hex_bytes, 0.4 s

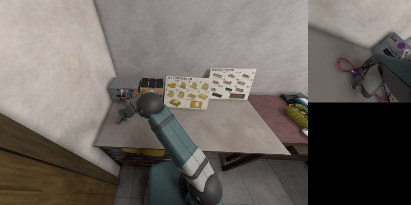R -266 755 507, -5 100 5, -66 -7 75, 1, tips 18 34 106, 19 57 107, 6 43 71. Base. Camera 757, 0 74 68, 100 0 0

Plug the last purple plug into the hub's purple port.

7F06C57EE7F58818B4FFF8008008007F77FC8038018017D1800800800
